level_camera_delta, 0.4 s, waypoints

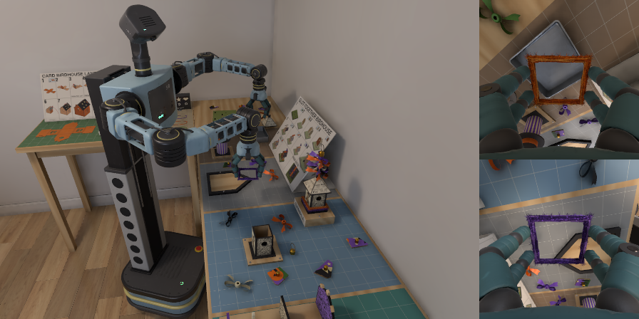R 23 645 975, 0 100 0, -100 0 1, 70, tips 19 -43 131, 19 43 131, -19 43 131, -19 -43 131. L 91 644 1537, 0 100 0, 89 0 -46, 70, tips 19 43 131, 19 -43 131, -19 -43 131, -19 43 131. Base. Camera 1636, -1 52 86, 100 1 0

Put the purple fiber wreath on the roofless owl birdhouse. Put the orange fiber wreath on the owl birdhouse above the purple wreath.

R500500500500500500485t500508500i500487500m500487500r500513500 L500500500500500501485t500492500i500514500m500513500r500486500 B506387500
